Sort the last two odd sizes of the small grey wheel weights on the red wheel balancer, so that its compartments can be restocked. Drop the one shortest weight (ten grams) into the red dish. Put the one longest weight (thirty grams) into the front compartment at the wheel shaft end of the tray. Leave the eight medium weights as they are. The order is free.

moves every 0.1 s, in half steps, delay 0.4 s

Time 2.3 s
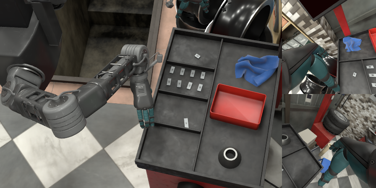C561 R476870433501600500513500401096t515488623i521606624m504606625r487607622e423790390 L520877545501600500402501478096t515512623i521394624m504394625r487393622e445863607

hold
B503500494
B510500479
B520500460
B527500447
B527501446
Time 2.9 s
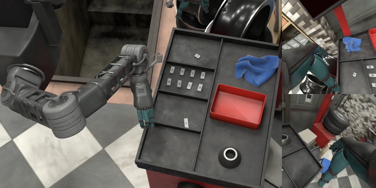C561 R476870433501600500513500401096t515488623i521606624m504606625r487607622e424790390 L520877545501600500402501478096t515512623i521394624m504394625r487393622e445863607

B522502456
B512502476
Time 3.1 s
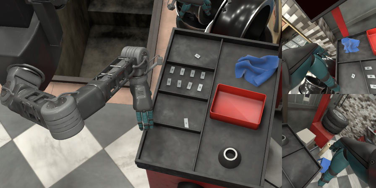C561 R476870429501600500510500400096t515488623i521606624m504606625r487607622e423790389 L524877540501600500402501481096t515512623i521394624m504394625r487393622e449863605

hold
hold
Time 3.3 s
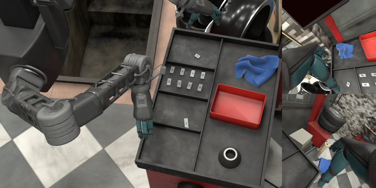C561 R477870420501600500502500400096t515488623i521606624m504606625r487607622e420790385 L533877526501600500401501489096t515512623i521394624m504394625r487393622e461863599

hold
hold
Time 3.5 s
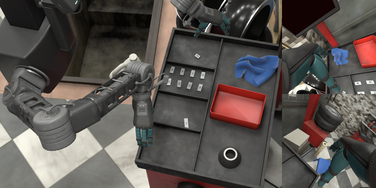C561 R477870414501600500496500400096t515488623i521606624m504606625r487607622e417790381 L539877516501600500400501495096t515512623i521394624m504394625r487393622e473863592

hold
hold
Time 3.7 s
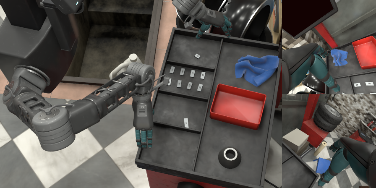C561 R477870414501600500496500400096t515488623i521606624m504606625r487607622e417790381 L539877516501600500400501495096t515512623i521394624m504394625r487393622e476863590

hold
hold
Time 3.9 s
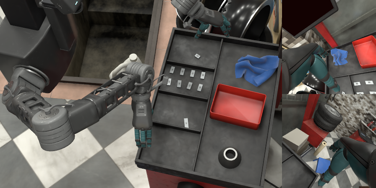C561 R476870414501600500496500400096t515488623i521606624m504606625r487607622e417790381 L538877516501600500400501495096t515512623i521394624m504394625r487393622e475863591

hold
Lm500503500
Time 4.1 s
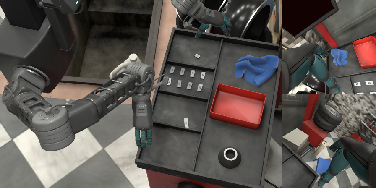C561 R476870414501600500496500400096t515488623i521606624m504606625r487607622e417790381 L539877516501600500400501495096t515512623i521394624m504394625r487393622e475863591

Li498500500m500520498r500513502
Li496500500m500547483r501546492
Li495500500m502554459r502560468
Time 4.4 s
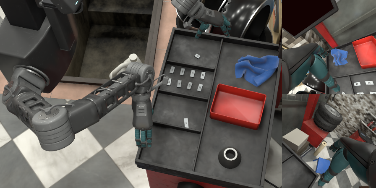C561 R476870414501600500496500400096t515488623i521606624m504606625r487607622e417790381 L539877516501600500400501495096t515512623i521394624m504394625r487393622e475863591

Lm503536455r502547450
Li498500500m502513470r502519460
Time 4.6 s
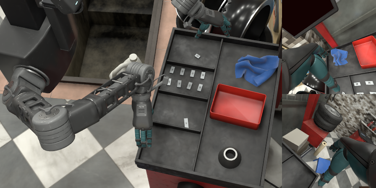C561 R476870414501600500496500400096t515488623i521606624m504606625r487607622e417790381 L539877516501600500400501495096t515512623i521394624m504397625r487394622e475863591

hold
Lm500501496r500501493
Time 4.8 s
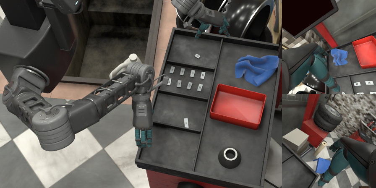C561 R476870414501600500496500400096t515488623i521606624m504606625r487607622e417790381 L539877516501600500400501495083t515512623i518395624m504433614r488429618e475863591

Lt500498501i500502501r500499495
L497508502497498500500t500488501i500511501r500499496
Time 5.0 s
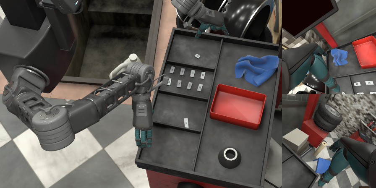C561 R476870414501600500496500400096t515488623i521606624m504606625r487607622e417790381 L539877516501600500400501495072t515512623i516396624m506455581r490460581e475863591

L495518506496494501500i500512501
L491534511493490500500t500488501i500512498
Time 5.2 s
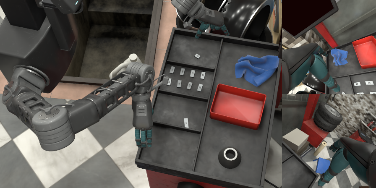C561 R476870414501600500496500400096t515488623i521606624m504606625r487607622e417790381 L539877516501600500400501495072t515512623i515395624m506456575r490461571e475863591

L490544514487486499500i500512488
L487554516481482497500t500496497i501513483
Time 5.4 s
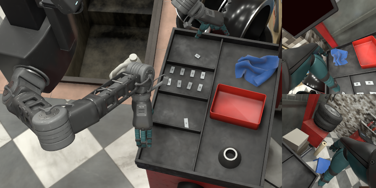C561 R476870414501600500496500400096t515488623i521606624m504606625r487607622e417790381 L539877516501600500400501495069t515511623i515396624m506457574r490460567e475863591

L484558519475478496500t500494492i501510486
L482560520472476495500t500489484i501510494
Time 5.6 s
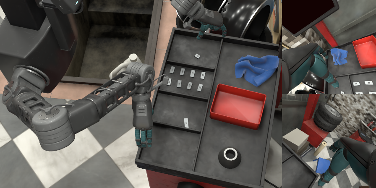C561 R476870414501600500496500400096t515488623i521606624m504606625r487607622e417790381 L538879517501600498400501492054t515501626i515407625m506457574r490460566e474864592

L482560520471474493500t500490485i501510499
L484558519470474492500t501490490i501505500
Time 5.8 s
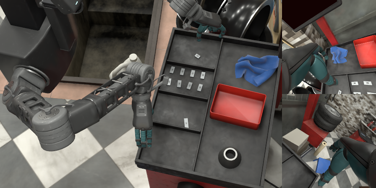C561 R476870414501600500496500400096t515488623i521606624m504606625r487607622e417790381 L537884518501600493401501487045t515497625i515417618m506457574r490460566e472865594

L484558519472474491500t501490496i500503500
L483558517473472489500t500497500e456504535
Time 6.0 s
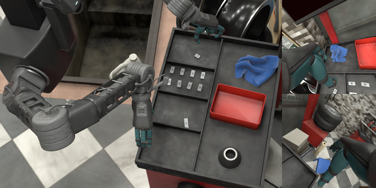C561 R476870414501600500496500400096t515488623i521606624m504606625r487607622e417790381 L535890520504599484402501479037t516492620i516423608m506457574r490460566e468868598

L481558518475472488500t500497499i501508498m500500499r500500498
L480560517478472489500i500501500m500499500r500500499
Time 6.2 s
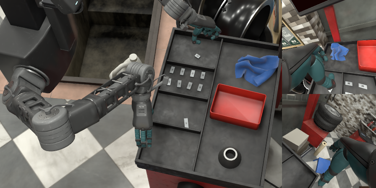C561 R476870414501600500496500400096t515488623i521606624m504606625r487607622e417790381 L534896521509596475404501471026t516484609i517430608m506457574r490460566e463870603

L481564518478470489500t501497499i500499500m500500501
L479570519484468491500t501499500m500500501r500500501
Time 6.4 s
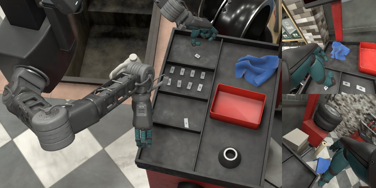C561 R476870414501600500496500400096t515488623i521606624m504606625r487607622e417790381 L532901523514593466408501462019t516478607i517431608m506457574r490460566e457871607

L479576519492466496500t501498500
L481578518501468502500t500498500
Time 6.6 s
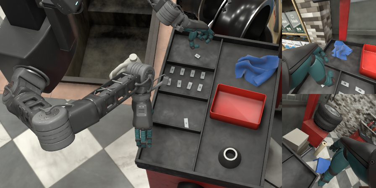C561 R476870414501600500496500400096t515488623i521606624m504606625r487607622e417790381 L531907524522589460412501453017t516478607i518435607m506457573r490460565e453871610

L484574516507472507500
L490566517507480507500
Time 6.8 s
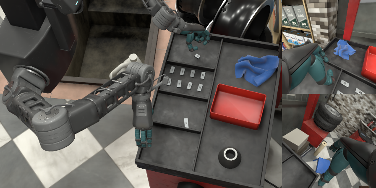C561 R476870414501600500496500400096t515488623i521606624m504606625r487607622e417790381 L529913526529585456417500444016t517476606i517433607m506457574r490460565e449873612

L493558515505486504500e494520487
L496546512
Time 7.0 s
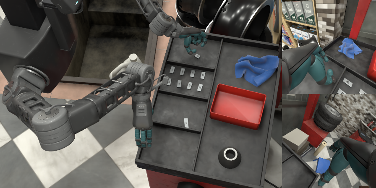C561 R476870414501600500496500400096t515488623i521606624m504606625r487607622e417790381 L527921528535584459424500435015t517475606i517433607m506457574r490460566e446877611

L500532510
L502518506
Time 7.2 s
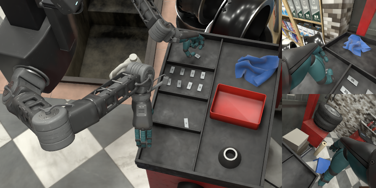C561 R476870414501600500496500400096t515488623i521606624m504606625r487607622e417790381 L526928530536586464430499428014t517474606i517433607m506457574r490460566e445882608

hold
hold
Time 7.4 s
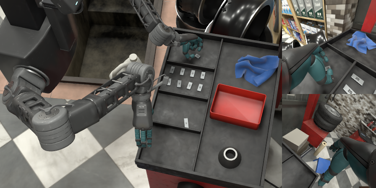C561 R476870414501600500496500400096t515488623i521606624m504606625r487607622e417790381 L525934532537587467433500425014t517474606i517433607m506457574r490460566e444884607

hold
L500500500500498500500
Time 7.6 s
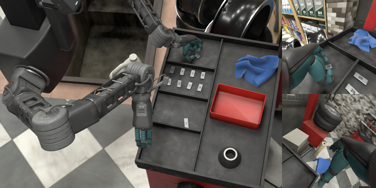C561 R476870414501600500496500400096t515488623i521606624m504606625r487607622e417790381 L525937532537587467433500425014t517474606i517433607m506457574r490460566e444885606

L503504500500492500500
L504508502500488500500
L504510502499486498500
L503512505500488500500
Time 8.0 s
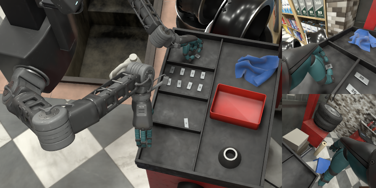C561 R476870414501600500496500400096t515488623i521606624m504606625r487607622e417790381 L526937533537587467433500425014t517474606i517433607m506457574r490460566e444885607

L502512503
L505512504500498500500
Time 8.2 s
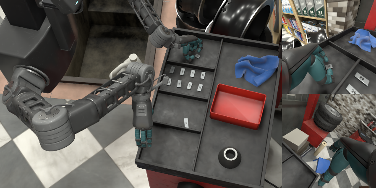C561 R476870414501600500496500400096t515488623i521606624m504606625r487607622e417790381 L526938533538587468435500424014t517474606i517433607m506457574r490460566e444885606

L505512504
L502512503
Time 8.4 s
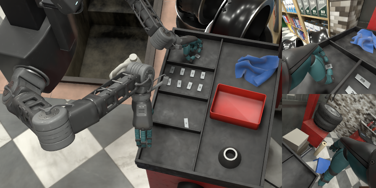C561 R476870414501600500496500400096t515488623i521606624m504606625r487607622e417790381 L526939533540587469439500421014t517474606i517433607m506457574r490460566e444887604

L501510502
L502512503
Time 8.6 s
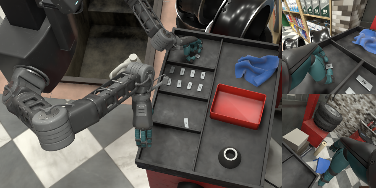C561 R476870414501600500496500400096t515488623i521606624m504606625r487607622e417790381 L526940533540587470441500419014t517474606i517433607m506457574r490460566e444888603

L500500500
hold
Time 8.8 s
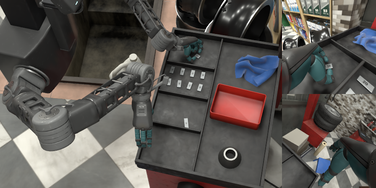C561 R476870414501600500496500400096t515488623i521606624m504606625r487607622e417790381 L527941534541586470441500419014t517474606i517433607m506457574r490460566e444888603

Li499499501
hold
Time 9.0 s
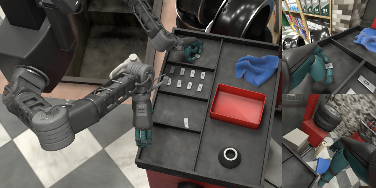C561 R476870414501600500496500400096t515488623i521606624m504606625r487607622e417790381 L527942534541586470441500419014t517474606i517433607m506457574r490460566e443889603

hold
hold
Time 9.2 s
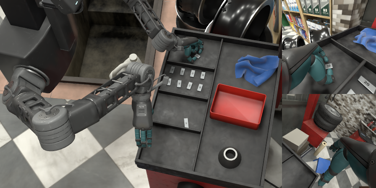C561 R476870414501600500496500400096t515488623i521606624m504606625r487607622e417790381 L527942534541586470441500419014t518474606i518433607m506457574r490460566e443889603

Lt500498500i500502500
Lt500495500i500505500
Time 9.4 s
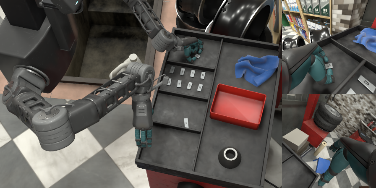C561 R476870414501600500496500400096t515488623i521606624m504606625r487607622e417790381 L527942534541586470441500419014t517474606i517433608m506457574r490460566e443889603

hold
Li500505500
Li500505500
Lt500498500i500505500
L500502500t500501499i500501499
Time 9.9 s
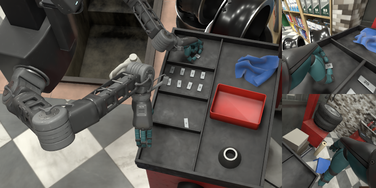C561 R476870414501600500496500400096t515488623i521606624m504606625r487607622e417790381 L527942534541586470441500419011t517472606i517435608m506457574r490460566e443889603

Lt501498498i501502498m500500498r500500498
Lt501495497i501505497m500500497r500500497
